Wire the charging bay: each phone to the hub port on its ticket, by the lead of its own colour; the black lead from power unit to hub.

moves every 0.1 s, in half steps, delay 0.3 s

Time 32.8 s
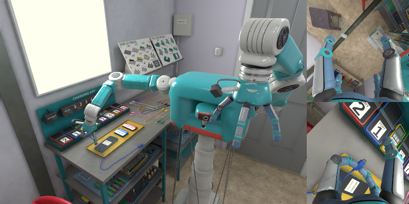C525 R397669485464590524556500583007t500490610i575500622m500510610r424500622e440599538 L555568347500600500415500553126t500573623i573500623m500427623r427500623e602547391

hold
hold
hold
hold
hold
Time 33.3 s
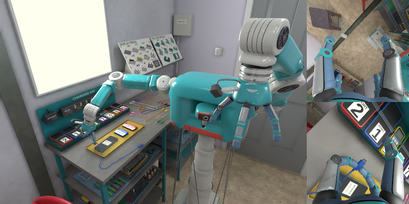C525 R395669487464590524556500583007t500490610i575500622m500510610r424500622e440599538 L555568347500600500415500553126t500573623i573500623m500427623r427500623e602547391

hold
hold
hold
hold
hold
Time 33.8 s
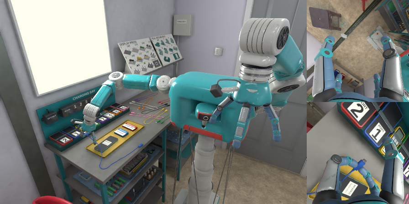C525 R395669487464590524556500583007t500490610i575500622m500510610r424500622e440599538 L555568347500600500415500553126t500573623i573500623m500427623r427500623e602547391

hold
hold
hold
hold
hold
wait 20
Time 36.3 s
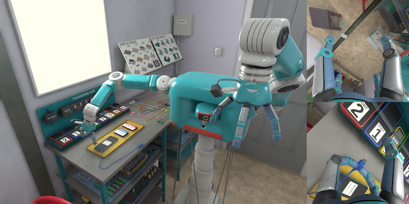C525 R395669487464590524556500583007t500490610i575500622m500510610r424500622e440599538 L555568347500600500415500553126t500573623i573500623m500427623r427500623e602547391

hold
R497504503
R492510507
R491514511500498500500
R491512511
R495506507
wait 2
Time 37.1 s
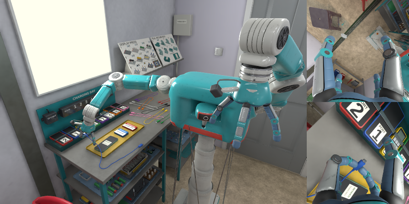C525 R394671488464590524555500583007t500490610i575500622m500510610r424500622e440600538 L555568347500600500415500553126t500573623i573500623m500427623r427500623e602547391

hold
hold
hold
hold
hold
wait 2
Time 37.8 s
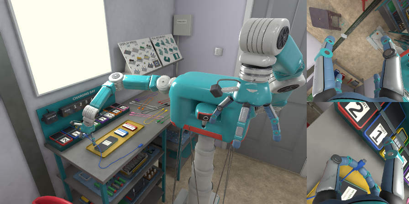C525 R393672488464590524555500583007t500490610i575500622m500510610r424500622e440600538 L555568347500600500415500553126t500573623i573500623m500427623r427500623e602547391

hold
hold
hold
hold
hold
Ri503500499r497500498
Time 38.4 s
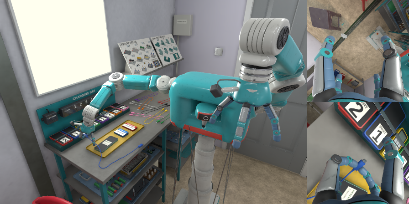C525 R393672488464590524555500583007t500490610i575500622m500510610r424500622e440600538 L555568347500600500415500553126t500573623i573500623m500427623r427500623e602547391

Ri511500494r491500495
Ri511500494r489500493
Ri511500493r489500493
Ri511500492r490500493
Ri510500492r490500492
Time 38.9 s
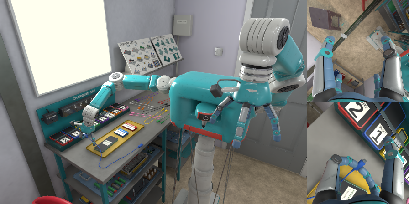C525 R393672488464590524555500583007t500490610i579500620m500510610r421500621e440600538 L555568347500600500415500553126t500573623i573500623m500427623r427500623e602547391

Ri509500492r491500493
Ri506500495r493500494
hold
hold
hold
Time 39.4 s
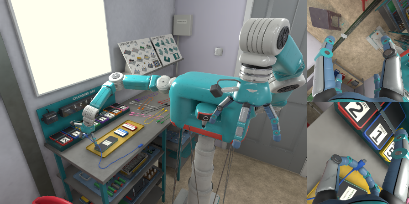C525 R393672488464590524555500583007t500490610i595500609m500510610r406500610e440600538 L555568347500600500415500553126t500573623i573500623m500427623r427500623e602547391

hold
hold
hold
hold
hold
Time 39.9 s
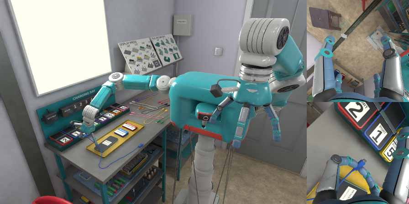C525 R393672488464590524555500583007t500490610i598500606m500510610r402500607e440600538 L555568347500600500415500553126t500573623i573500623m500427623r427500623e602547391

hold
hold
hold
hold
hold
